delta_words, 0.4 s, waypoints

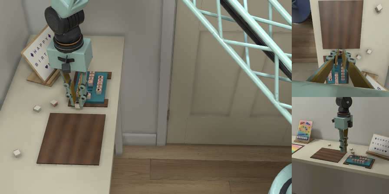R -227 962 971, 0 100 1, -98 0 18, 17. Base. Camera 1035, 1 70 71, 100 -1 0

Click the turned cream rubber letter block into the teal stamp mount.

R left 6 up 1 away 142 ccw 7 close 8 B500500500
